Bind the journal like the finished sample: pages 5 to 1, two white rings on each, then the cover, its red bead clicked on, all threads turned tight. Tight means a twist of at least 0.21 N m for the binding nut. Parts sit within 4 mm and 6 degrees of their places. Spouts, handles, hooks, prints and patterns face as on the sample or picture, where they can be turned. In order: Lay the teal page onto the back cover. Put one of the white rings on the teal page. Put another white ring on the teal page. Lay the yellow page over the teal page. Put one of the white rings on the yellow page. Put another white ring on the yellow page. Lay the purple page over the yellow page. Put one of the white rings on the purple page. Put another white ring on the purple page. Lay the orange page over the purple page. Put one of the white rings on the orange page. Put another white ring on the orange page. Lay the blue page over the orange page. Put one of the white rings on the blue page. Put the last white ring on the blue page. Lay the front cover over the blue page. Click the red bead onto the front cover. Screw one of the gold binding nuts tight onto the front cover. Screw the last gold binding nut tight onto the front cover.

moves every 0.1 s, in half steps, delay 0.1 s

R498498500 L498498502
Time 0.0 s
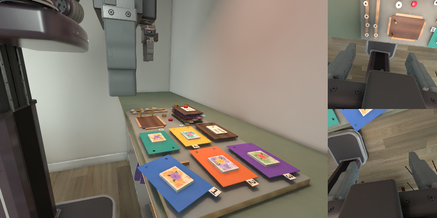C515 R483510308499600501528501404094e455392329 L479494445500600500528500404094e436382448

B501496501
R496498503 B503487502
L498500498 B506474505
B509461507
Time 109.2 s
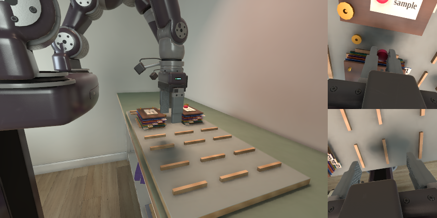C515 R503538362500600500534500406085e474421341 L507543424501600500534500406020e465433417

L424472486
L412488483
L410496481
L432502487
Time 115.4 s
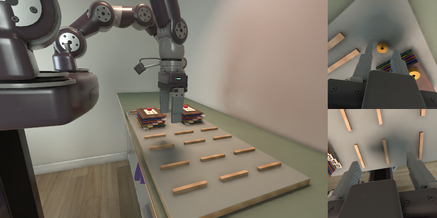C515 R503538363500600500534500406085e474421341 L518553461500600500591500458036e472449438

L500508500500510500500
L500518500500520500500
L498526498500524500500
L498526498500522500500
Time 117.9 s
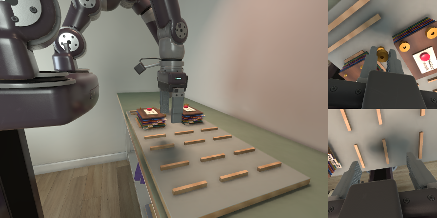C515 R503538363500600500534500406085e474421341 L501538447501600500594499465022e460430429

L421498436498466502500
L441502452498474502500
L463504470498484502500
L482504486
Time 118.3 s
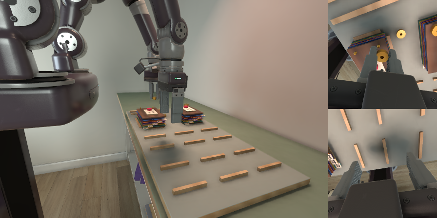C515 R503538362500600500534500406085e474421341 L487538435500600500599500486022e452423422

L494500497500498500500
hold
L498498498
L498500498
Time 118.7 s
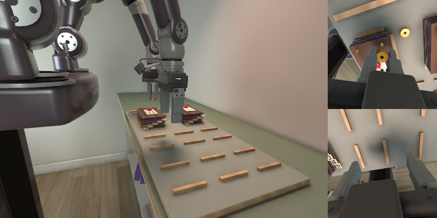C515 R503538363500600500534500406085e474421341 L486539434500600500599500488022e451423422

L500510500
L500522500
L498530500
L498530500
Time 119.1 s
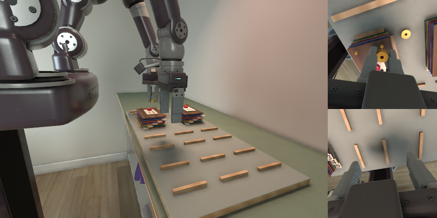C515 R503538363500600500534500406085e474421341 L486542434500600500599500488022e453425422

L498524500
L498516498
L498510498
L498508498
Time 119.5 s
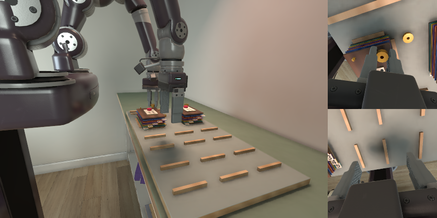C515 R503538363500600500534500406085e474421341 L486547434500600500599500488022e456428423

hold
L498502500
hold
hold
L498502500500542500500
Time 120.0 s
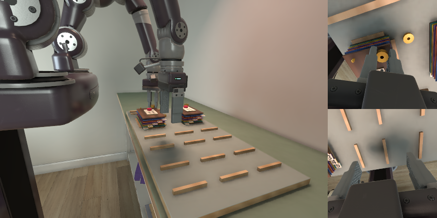C515 R503538362500600500534500406085e474421341 L486548434500600500599500487022e457429424

L498502500500584500500
L498502500500600500500
L498502500500602500500
L498502500500602500500
